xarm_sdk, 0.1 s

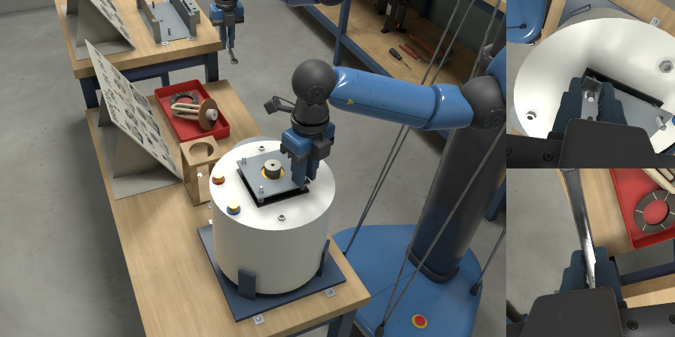R 309 -663 930, -1 0 -100, 95 -30 0, 13. L 498 -10 1004, -1 0 -100, 99 11 0, 21. Base. Camera 955 526 1691, -38 -61 -69, -85 52 1
right.set_servo_cartesian([308.8, -662.9, 929.8, -179.7, 0.1, 72.7])
right.set_gripper_position(120)
left.set_servo_cartesian([498.0, -10.3, 1004.1, -179.7, -0.3, 96.5])
left.set_gripper_position(188)
base.move(0.0, 0.0, 0.0)

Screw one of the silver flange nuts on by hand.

right.set_servo_cartesian([308.9, -662.7, 930.1, -179.7, 0.1, 72.7])
right.set_gripper_position(1)
left.set_servo_cartesian([498.2, -10.4, 1003.8, -179.7, -0.3, 102.5])
left.set_gripper_position(0)
